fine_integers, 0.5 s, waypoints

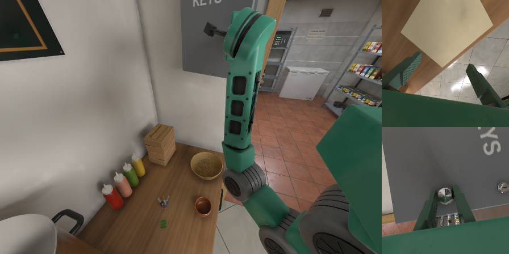R 286 -654 714, 24 -97 0, 0 0 100, 33. L 237 -9 93, 0 0 -100, -84 -54 0, 104. Base. Head -70 35. Camera 230 -83 718, 28 -77 -58, -94 -34 0
28598,-65436,71396,15629,1885,1896,3334,23714,-851,9297,-27529,15049,19,10400,0,0,0,-12248,6191

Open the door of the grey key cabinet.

35397,-56485,71296,15700,459,471,1462,23675,-777,9301,-27544,15057,18,10400,-6,3,-2,-12228,6195
